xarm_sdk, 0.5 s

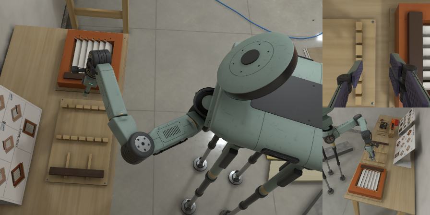R 742 25 111, 31 7 -95, 26 -97 1, 46. Base. Camera 297 673 1451, 8 -44 -89, -95 -30 7
arm.set_servo_cartesian([742.0, 25.5, 111.1, 179.2, -18.4, 15.3])
arm.set_gripper_position(328)
base.move(0.0, 0.0, 0.0)

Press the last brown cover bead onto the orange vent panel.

arm.set_servo_cartesian([706.4, 146.5, 105.9, 179.8, -18.3, 15.0])
